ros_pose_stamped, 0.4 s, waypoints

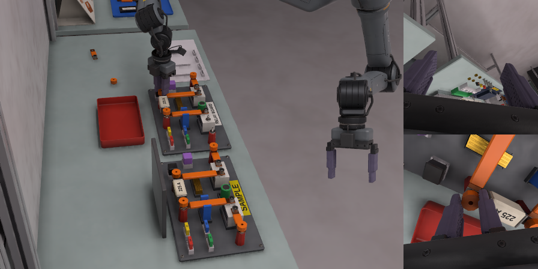R 336 -282 98, 0 0 -100, -9 100 0, 26. L 363 505 237, 31 41 -86, -26 90 34, 94. Base. Camera 1332 897 1098, -57 -55 -61, -72 69 5
right_pose: {position: {x: 0.3364, y: -0.2821, z: 0.0977}, orientation: {x: -0.044, y: 0.999, z: -0.001, w: 0.001}}
right_gripper: {position: 0.0256}
left_pose: {position: {x: 0.3629, y: 0.5054, z: 0.2370}, orientation: {x: -0.100, y: 0.958, z: 0.197, w: 0.183}}
left_gripper: {position: 0.0940}
base: {forward: 0.0000, left: 0.0000, turn_left: 0.000}

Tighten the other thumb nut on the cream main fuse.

right_pose: {position: {x: 0.3371, y: -0.2816, z: 0.0988}, orientation: {x: 0.232, y: 0.973, z: -0.001, w: -0.001}}
right_gripper: {position: 0.0000}
left_pose: {position: {x: 0.3630, y: 0.5057, z: 0.2373}, orientation: {x: -0.095, y: 0.959, z: 0.196, w: 0.179}}
base: {forward: 0.0001, left: 0.0001, turn_left: 0.000}
